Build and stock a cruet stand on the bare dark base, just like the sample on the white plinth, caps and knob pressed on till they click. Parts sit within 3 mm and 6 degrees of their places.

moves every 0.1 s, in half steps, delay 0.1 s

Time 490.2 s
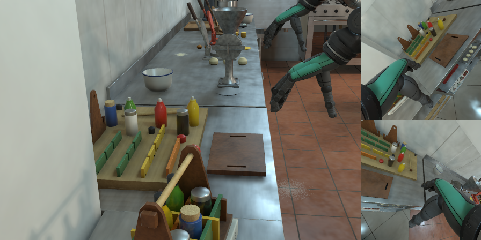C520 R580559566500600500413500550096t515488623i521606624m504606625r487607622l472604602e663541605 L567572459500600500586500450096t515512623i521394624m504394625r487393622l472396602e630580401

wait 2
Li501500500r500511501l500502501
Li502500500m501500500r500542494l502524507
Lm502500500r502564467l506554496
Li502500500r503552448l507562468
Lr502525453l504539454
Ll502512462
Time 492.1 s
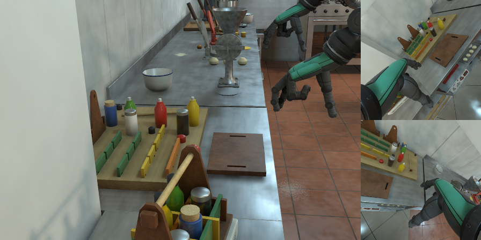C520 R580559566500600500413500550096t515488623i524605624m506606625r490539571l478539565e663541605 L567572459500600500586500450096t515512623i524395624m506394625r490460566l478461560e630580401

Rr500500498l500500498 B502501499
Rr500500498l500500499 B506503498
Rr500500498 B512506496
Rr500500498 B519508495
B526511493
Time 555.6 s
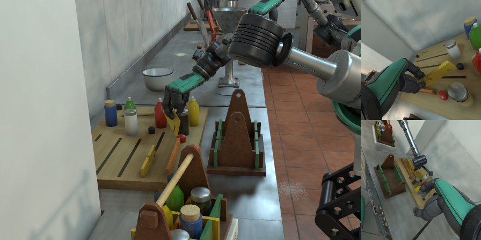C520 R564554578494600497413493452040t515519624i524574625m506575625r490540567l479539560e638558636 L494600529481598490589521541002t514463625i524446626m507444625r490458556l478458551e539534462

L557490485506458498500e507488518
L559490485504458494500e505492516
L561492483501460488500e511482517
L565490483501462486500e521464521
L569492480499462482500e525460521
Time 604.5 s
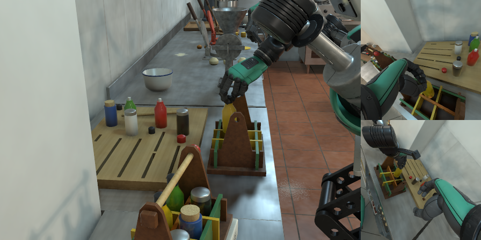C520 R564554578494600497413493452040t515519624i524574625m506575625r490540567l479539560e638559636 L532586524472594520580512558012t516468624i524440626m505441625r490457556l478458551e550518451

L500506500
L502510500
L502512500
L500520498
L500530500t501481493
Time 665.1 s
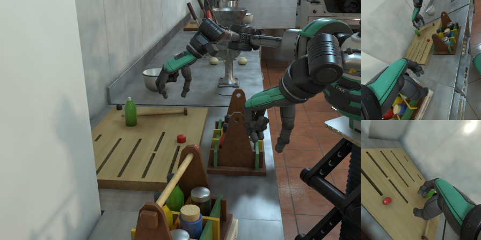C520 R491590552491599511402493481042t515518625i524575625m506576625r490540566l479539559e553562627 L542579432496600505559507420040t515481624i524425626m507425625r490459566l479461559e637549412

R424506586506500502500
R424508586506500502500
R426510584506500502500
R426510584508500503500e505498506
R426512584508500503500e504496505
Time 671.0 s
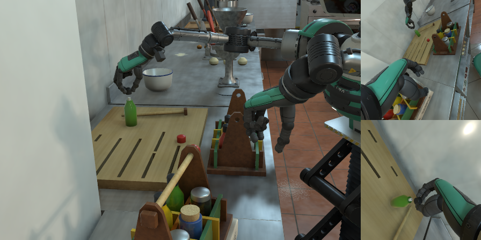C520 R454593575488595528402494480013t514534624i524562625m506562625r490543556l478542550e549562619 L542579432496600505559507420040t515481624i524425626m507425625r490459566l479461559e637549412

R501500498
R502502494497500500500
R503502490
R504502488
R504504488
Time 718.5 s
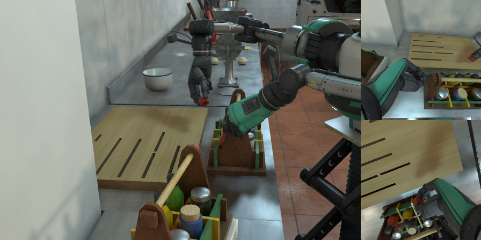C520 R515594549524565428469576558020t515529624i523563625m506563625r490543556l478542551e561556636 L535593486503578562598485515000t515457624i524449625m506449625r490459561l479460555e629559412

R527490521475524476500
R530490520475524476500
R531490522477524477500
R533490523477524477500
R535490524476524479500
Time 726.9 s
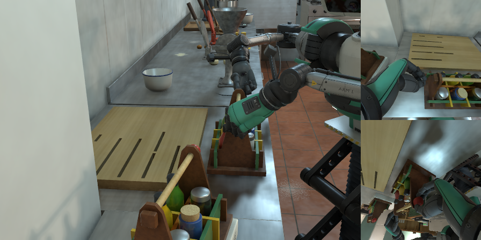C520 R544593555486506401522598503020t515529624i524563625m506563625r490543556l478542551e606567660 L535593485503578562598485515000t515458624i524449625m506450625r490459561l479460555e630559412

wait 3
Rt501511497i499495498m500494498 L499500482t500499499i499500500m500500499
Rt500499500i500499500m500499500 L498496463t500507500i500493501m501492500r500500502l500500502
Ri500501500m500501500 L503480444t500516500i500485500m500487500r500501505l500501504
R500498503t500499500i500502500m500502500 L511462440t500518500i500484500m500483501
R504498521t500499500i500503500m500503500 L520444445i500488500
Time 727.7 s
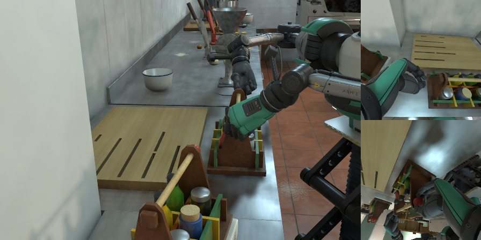C520 R544593555486506401522598503023t515526624i524563626m506564625r490543556l478542551e606567660 L535592479503578562598485515005t515463624i524443626m506443625r490459563l478461557e632559411

R508496542t500498500i500503500m500503500 L524438455i500494500m500493500l500500501
R518480562t500492500i500509500m500509500r500498503l500499503e562520502 L523444467
R528460572i500509500m500509500r500497504 L515458477t500500501
R535442570r500498506l501498506 L508478486
R537438561
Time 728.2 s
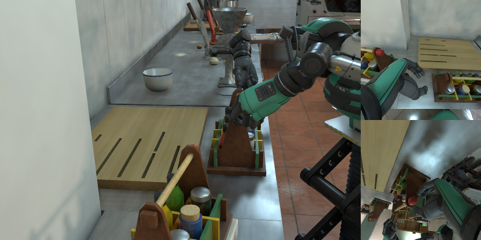C520 R547589566486506401522598503037t515521624i524572625m506573625r490541558l478541553e618570661 L539579468502578562598485515030t515476624i524431625m506431625r490460566l478461559e639558410

R531446549m501501500l500500503
R523460535r500500502l500500502
R513478520r500500502l500500502
Rr500500502
Rr500500502
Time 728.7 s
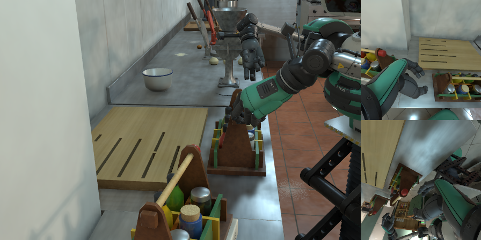C520 R554578577486507401522598503042t515518624i524575625m507576625r490540564l478539558e629573659 L540578468502578562598485515030t515476625i524431625m506431625r490460566l478461559e640558410

Rr500500502l501500501
L500498500
hold
hold
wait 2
L501480508500498500500t500505500i500495500m500495500
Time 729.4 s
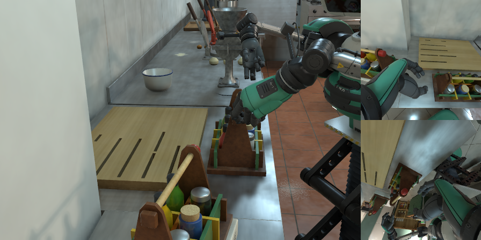C520 R554578577486506401522598503042t515518624i524575625m507576625r490540566l479539560e629573659 L539578468503578562598485515030t515476625i524431625m506431625r490460566l478461559e640558410

L505464524499494502500i500494500m500494500
L515464557495488504500t500505500e493478502
L524482584491482506500i500498500e492474507
L530502606490478507500e478472509
L530518612490476507500e464474510
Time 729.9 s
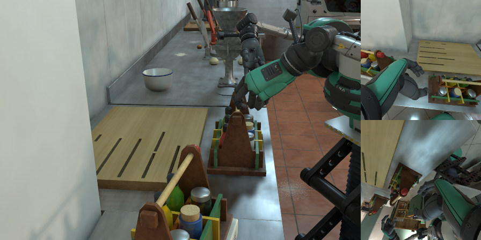C520 R554578577486506401522598503042t515518624i524575625m507576625r490540566l479539560e628573659 L542572480494581559596489525041t515481625i524425625m506425625r490460566l478461559e638554411

L529528613491476508500e447470517
L528536612492476507500
L528540612491476506500
L528542612490476507500
L526544611491478508500
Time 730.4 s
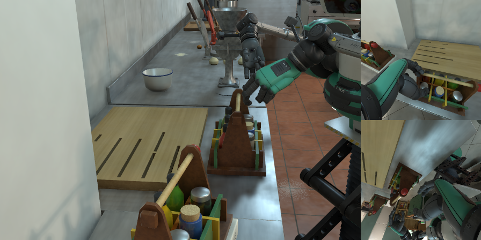C520 R554578577486506401522598503042t515518624i524575625m507576625r490540566l479539560e628574659 L549581507478585549590498544041t515481625i524425625m506425625r490460566l478461559e623546416

L523548608492478507500e374458605
L518550602494480505500e382468621
L513550591492482507500e400476625
L505548569495488504500
L499538544496492502500
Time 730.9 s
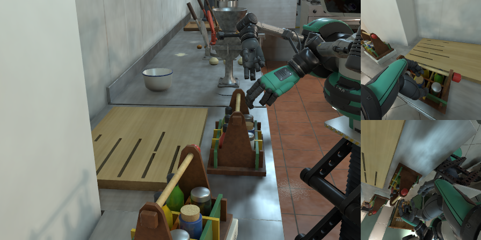C520 R554578577486506401522598503042t515518624i524575625m507576625r490540566l479539560e628573659 L554593532466586538581507559041t515481625i524425625m506425625r490460566l478461559e594537442

L497522520
hold
hold
hold
hold
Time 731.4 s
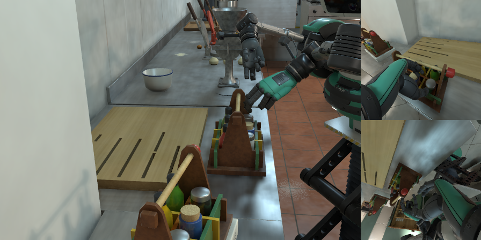C520 R554578577486506401522598503042t515518624i524575625m507576625r490540566l479539560e628573659 L553597536464586536579507560041t515481625i524425625m506425625r490460566l478461559e588538451

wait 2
L495514506
L487530513
L483544519
L480546520502500501500e479538521
L484540518e479542517
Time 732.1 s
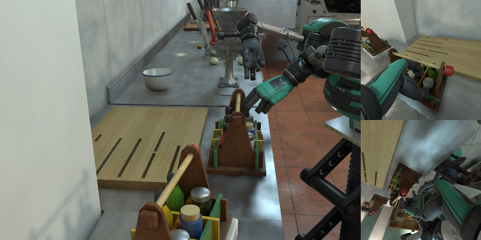C520 R554578577486506401522598503042t515518624i524575625m507576625r490540566l479539560e628573659 L551602538465586536579507560041t515481625i524425625m506425625r490460566l478461559e586541454

L489530511e485538506
L495516506
hold
hold
hold
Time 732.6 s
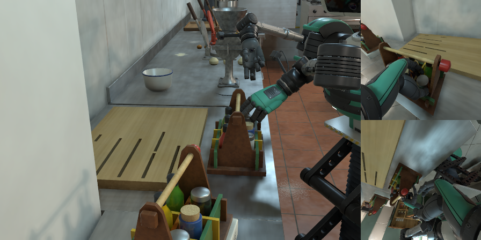C520 R554578577486506401522598503042t515518624i524575625m507576625r490540566l479539560e628573659 L549608541464586537579507560041t515481625i524425625m506425625r490460566l478461559e582548457

Lt500496500i500503500m500502500
Lt500493500i500505500m500505500
Li500505500
Lt500499500i500505500m500505500
Lt500495499i500502500m500501500
Lt501487497i499504499m500504499r500500498l501499499
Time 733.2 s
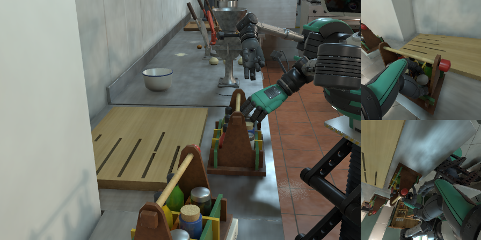C520 R554578577486506401522598503042t515518624i524575625m507576625r490540566l479539560e628573659 L549608541464586537579507560035t515479625i524429626m506428625r490460566l478461559e582548457

Lt502479494i499506498m500506497r500500497l501499497
Lt502479495i499508498m500508497
Li499510498m500510497r500500497
Lr500500497l500500498
Lt501481495l500500498
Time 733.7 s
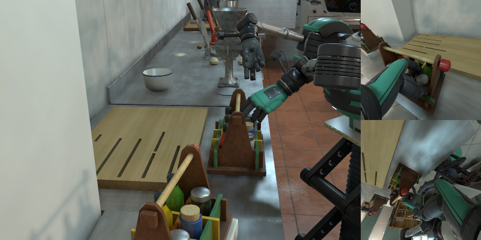C520 R554578577486506401522598503042t515518624i524575625m507576625r490540566l479539560e628573659 L549608541464586537579507560032t515476624i524429625m506428625r490460562l479460556e582548457

Lr500500497l500499498
hold
Lr500499497l500499498
hold
L500496500
L500494497r499499499l500499498
L499494494
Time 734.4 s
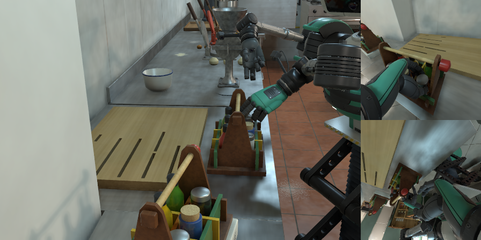C520 R554578577486506401522598503042t515518624i524575625m507576625r490540566l479539560e628573659 L549608541464586537579507560032t515476624i524430625m506428625r491459557l478459553e582548457

L500496493
L501500496r500499499
L500502497
hold
L500502500
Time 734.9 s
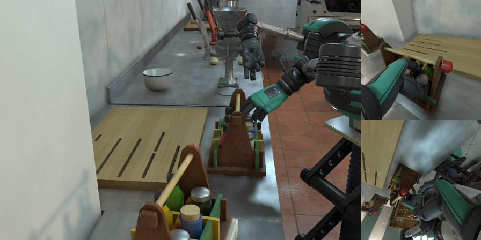C520 R554578577486506401522598503042t515518624i524575625m507576625r490540566l479539560e628573659 L549608540464586537579507560032t515476624i524430625m506428625r490458556l478458551e583548456

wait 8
L501500498
hold
hold
L500498500
L500496500
L502496501
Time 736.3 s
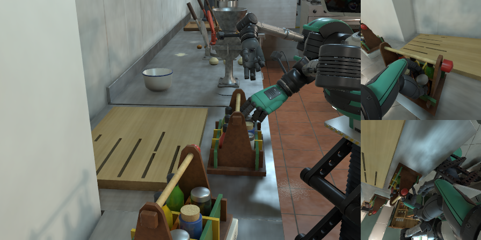C520 R554578577486506401522598503042t515518624i524575625m507576625r490540566l479539560e628573659 L549608540464586537579507560032t515476624i524430625m506428625r490458556l478458551e583548455

hold
L503500502
L502502501
hold
hold
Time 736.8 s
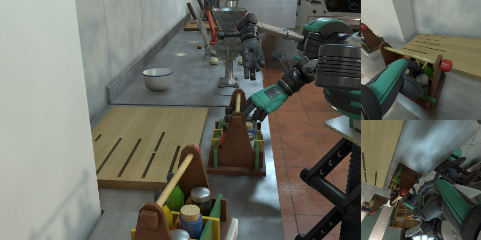C520 R554578577486506401522598503042t515518624i524575625m507576625r490540566l479539560e628573659 L549608540464586537579507560032t515476624i524430625m506428625r490458556l478458551e583548456

hold
R493488492t500504500i499495500m500495500 Lt501490498i499505499m500505499
R485482486 L500500500t501500500i500501500m500501500
R475510473t500504500i500494500m500495500 Lt500501500i500499500m500499500
R466550462t500504500i500495500m500495500e461490505 Lt500501500i500498500m500498500
R466572452i500495500m500495500e461488505 Lt500501500i500497500m500497500
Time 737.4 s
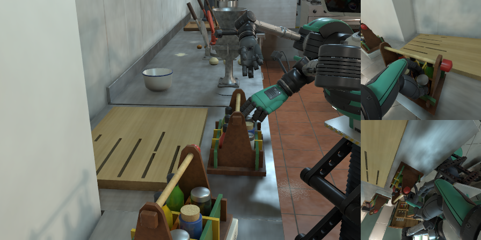C520 R551577575486506401522598503034t515522624i523570626m507571625r490540566l479539560e624571660 L549608540464586537579508560035t515478625i524429626m506427626r490458556l478458551e583548456

R472572448t500503500i500494500m500495500e455490503 L501498498t500502500i500497500m500497500
R482558451t500503500i500494500m500495500 L505490494t500503500
R490536460t500504500i500494500m500495500 L510476490t500502500m500501500
R498518476i500494500m500495500 L518464483m500501500r500502503l500500502
Rt500504500i500494500m500494500 L522454481r500502506l501502505e518474473
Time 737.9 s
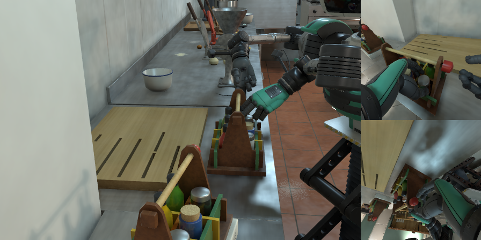C520 R545591563487506401522598503021t515526624i524562626m507563626r490540566l479539560e614569661 L550607539464586537579507560041t515481625i524425626m506424626r490458556l478458551e583548455

Rt500504500i500494500m500494500 L519456482r500501505l500502503e518474476
Rt500504501i500494500m500494500 L514464485498502499500r500500503l501502505
Rt500504500i500494499m500494499 L507480490r500500502l500500503
Rt500505500m500494500 L502492497r500500502
Rt500506500i500498500 Lr500500502l500500502
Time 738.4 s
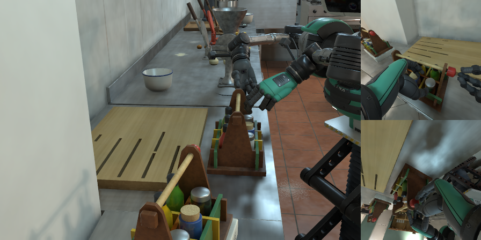C520 R545592562486506401522598503007t515532625i524553626m507555625r490540566l479539560e613568661 L554597535465586537580507560041t515481625i524425626m506425625r490460562l479460557e587543449

Rt500505500 Lr500500502
R500500500t500505500 Lr500500502
Rt499506500 Lr500500502
Ll501501501
Rt500509497i499495498m499496498r500500499l500500499
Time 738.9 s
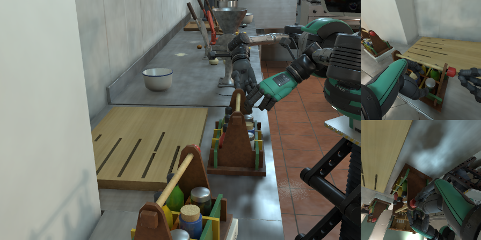C520 R545592562486506401522598503000t515539625i524551626m507550626r490540566l479539560e613568661 L554597535465586537580507560041t515481625i524425626m506425625r490460565l478460559e587543449

Rt502515494i498492497m499493496r500500497l500500497
Rt502516493i497492496m499492495
Rt502513494i498494497m499494496r500500497l501500497
Rt501505498i499497499m500497499r500500497l501501498
Rt500501499i500499500m500499500l501501498
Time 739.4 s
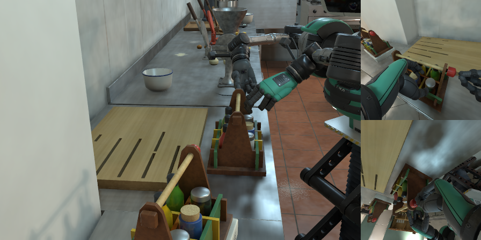C520 R545592562486506401522598503000t515543624i523550625m506549625r490540563l479539557e613568661 L554597535465586537580507560041t515481625i524425626m506425625r490460566l479461560e587543449

Rr500500497l500500498
Rm500499499r500501498l500500498
R500498497l500500499
R499498494r500501500
R499500492l500500501
R499500492
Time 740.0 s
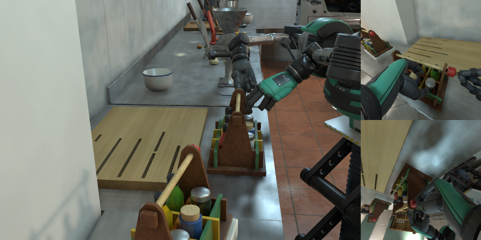C520 R545592561486506401522598503000t515541624i524550626m506550625r490541560l479540554e612568661 L554597535465586537580507560041t515481625i524425626m506425625r490460566l479461560e587543449

R499500492
R499500492
R500500493i499498499
hold
hold
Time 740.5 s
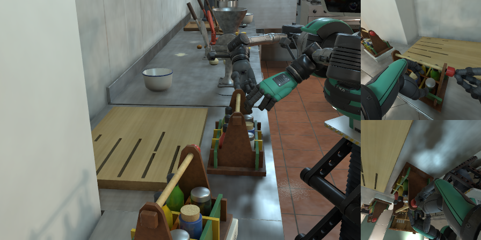C520 R544592559486506401522598503000t515541624i524550625m506550625r490541560l478540555e610568661 L554597535465586537580507560041t515481625i524425626m506425625r490460566l479461560e587543449

hold
R502498517t500501500i500501500m500501500r500500501 L508484493
R505496536t500491501i502511502m500511501r500500502l500500502 L513468483
R508488559t500481501i501518501m500519501r500500504l501498503 L518456463
R511476569t500478500i501520500m500522500e552518497 L516456449
